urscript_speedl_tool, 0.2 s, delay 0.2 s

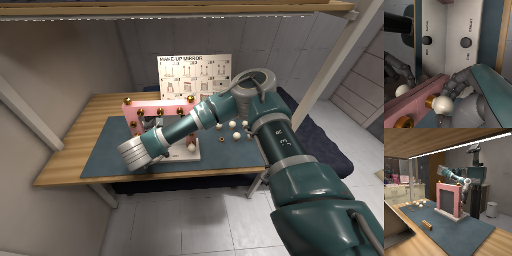R -213 464 391, -67 29 68, 50 86 12, 26, tips 15 22 124, 24 64 125, 6 63 125, -10 43 56, -22 42 51. Base. Head -17 45. Camera 592, 0 70 71, 100 0 0

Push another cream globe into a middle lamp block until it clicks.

speedl(in_tool([-0.001, -0.001, 0.000, 0.00, 0.00, 0.00]), a=5)
rq_move(224)
set_thumb([-0.007, -0.053, 0.009])
set_index([0.004, 0.021, 0.008])
set_middle([0.000, 0.011, 0.003])
set_ring([0.000, 0.000, 0.000])
set_little([0.000, 0.000, 0.000])
set_base([0.000, 0.000, 0.00])
set_head([0.00, 0.00])
